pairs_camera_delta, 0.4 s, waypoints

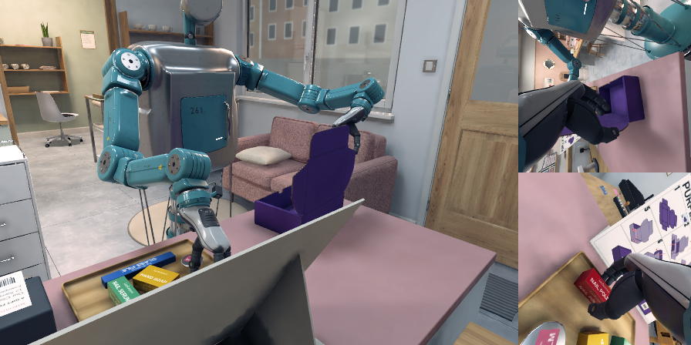R -102 203 618, -22 97 14, 66 25 -71, 51, tips 15 14 124, 21 80 126, 4 80 125. L 272 -68 1025, 8 96 -28, 99 -5 10, 36, tips 15 -21 124, 21 -73 125, 4 -73 125. Base. Camera 1223, 2 -95 -31

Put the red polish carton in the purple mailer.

R: position x=+0 y=+8 z=+2 grip=-3 thumb thumb_x=+0 thumb_y=+2 thumb_z=+0 index index_x=+0 index_y=-3 index_z=+0 middle middle_x=+0 middle_y=-3 middle_z=+0 | L: position x=+0 y=+0 z=+0 grip=+1 thumb thumb_x=+0 thumb_y=-1 thumb_z=+0 index index_x=+0 index_y=-1 index_z=+0 middle middle_x=+0 middle_y=+0 middle_z=+0 | base forward=+0 left=+0 turn_left=+0.0
